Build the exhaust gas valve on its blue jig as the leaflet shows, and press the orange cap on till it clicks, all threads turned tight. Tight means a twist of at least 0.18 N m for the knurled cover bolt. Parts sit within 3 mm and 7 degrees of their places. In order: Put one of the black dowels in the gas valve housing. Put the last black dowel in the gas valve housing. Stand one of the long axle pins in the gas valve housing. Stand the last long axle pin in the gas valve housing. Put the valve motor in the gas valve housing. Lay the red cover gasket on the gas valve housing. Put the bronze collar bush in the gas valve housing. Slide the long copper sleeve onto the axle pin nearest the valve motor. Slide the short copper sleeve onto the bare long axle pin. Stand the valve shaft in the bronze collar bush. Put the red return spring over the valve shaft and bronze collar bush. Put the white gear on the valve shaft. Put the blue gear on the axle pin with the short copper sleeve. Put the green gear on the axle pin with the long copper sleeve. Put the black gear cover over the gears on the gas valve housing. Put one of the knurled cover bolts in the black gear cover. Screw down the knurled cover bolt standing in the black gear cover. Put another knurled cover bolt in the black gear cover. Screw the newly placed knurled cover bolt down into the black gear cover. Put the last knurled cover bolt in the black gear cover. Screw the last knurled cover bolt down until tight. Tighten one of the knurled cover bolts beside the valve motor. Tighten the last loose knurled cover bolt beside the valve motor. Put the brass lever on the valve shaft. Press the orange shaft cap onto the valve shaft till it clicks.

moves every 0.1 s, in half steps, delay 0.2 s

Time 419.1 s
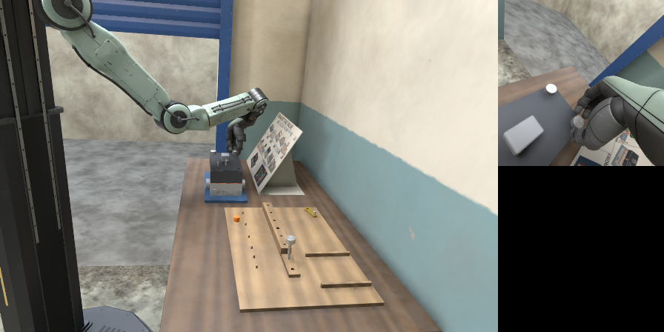C519 R494601594500600500454500589031t519531648i531580650m508581650r487548579e443554519

hold
Rt500499500
R502500501t500503500i500496500m500497500
R502500501500502500500t500504500i500495500m500495500
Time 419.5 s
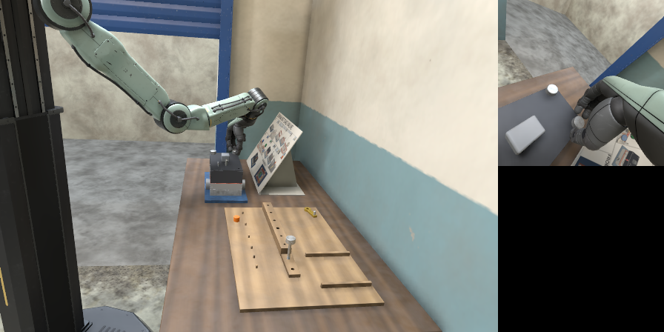C519 R494601594500600500454500589031t519531648i531580650m508581650r487548579e443554519

Ri500495500
Rt500503500i500495500m500495500
R500500500500502500500t500503500i500495500m500495500
Rt500503500i500495500m500495500
